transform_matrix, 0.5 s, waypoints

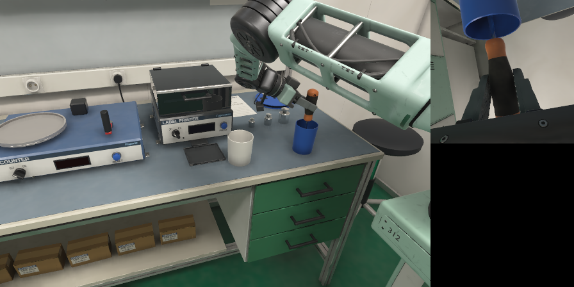R 71 -702 968, -86 20 -47, -22 -98 -1, 29. Camera 591 -12 1332, -25 -81 -53, -96 29 1
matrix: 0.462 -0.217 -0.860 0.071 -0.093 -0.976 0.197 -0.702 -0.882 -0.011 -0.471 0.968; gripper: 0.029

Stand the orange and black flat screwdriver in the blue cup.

matrix: 0.464 -0.217 -0.859 0.074 -0.098 -0.976 0.194 -0.702 -0.881 -0.006 -0.474 0.969; gripper: 0.071
